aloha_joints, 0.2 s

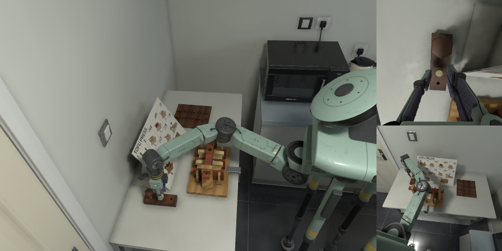R joints 15 105 -94 69 -74 92 39, 810 216 76, 0 0 -100, 26 -97 0, 34. Torso joints 609. Base. Camera 368 864 1227, 28 -67 -69, -94 -32 -7
[0.257, 1.840, -1.639, 1.201, -1.292, 1.607, 0.681, 0.28, 0.609, 0.000, 0.000, 0.000]

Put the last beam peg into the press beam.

[0.264, 1.826, -1.648, 1.220, -1.301, 1.587, 0.690, 0.28, 0.609, 0.000, 0.000, 0.000]
